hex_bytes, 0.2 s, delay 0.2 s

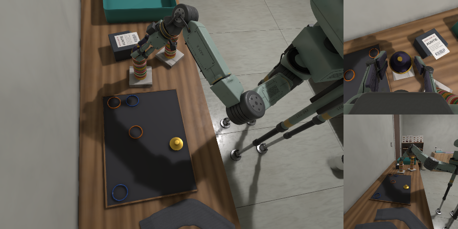R -73 641 581, -65 75 6, 15 5 99, 68. Base. Camera 841, 9 91 41, 100 -9 0

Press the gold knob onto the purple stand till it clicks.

6AC73D6F28097DE7F8AE4800800800
